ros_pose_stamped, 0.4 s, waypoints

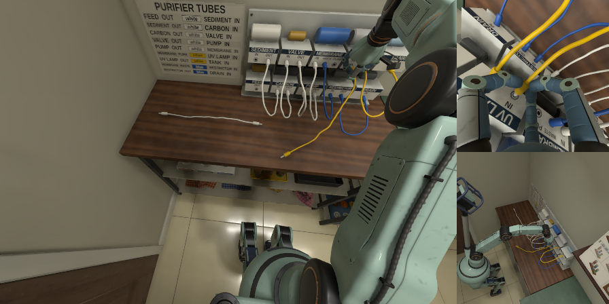R 653 -195 190, 31 -14 -94, -14 97 -19, 8, tips 0 -25 131, 5 -1 132, -5 0 132. Base. Head 6 60. Camera 45 216 565, 49 5 -87, 10 -100 0
pose: {position: {x: 0.6528, y: -0.1952, z: 0.1896}, orientation: {x: -0.085, y: 0.982, z: -0.086, w: 0.148}}
gripper: {position: 0.0075}
thumb: {thumb_x: 0.0000, thumb_y: -0.0252, thumb_z: 0.1311}
index: {index_x: 0.0047, index_y: -0.0008, index_z: 0.1322}
middle: {middle_x: -0.0053, middle_y: -0.0004, middle_z: 0.1320}
base: {forward: 0.0000, left: 0.0000, turn_left: 0.000}
head: {pan: 0.098, tilt: 1.052}

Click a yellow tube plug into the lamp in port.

pose: {position: {x: 0.6620, y: -0.1947, z: 0.1880}, orientation: {x: -0.086, y: 0.981, z: -0.086, w: 0.148}}
gripper: {position: 0.0152}
thumb: {thumb_x: 0.0000, thumb_y: -0.0190, thumb_z: 0.1282}
index: {index_x: -0.0124, index_y: -0.0068, index_z: 0.1172}
middle: {middle_x: 0.0117, middle_y: -0.0073, middle_z: 0.1169}
base: {forward: 0.0001, left: 0.0000, turn_left: 0.000}
head: {pan: 0.098, tilt: 1.050}
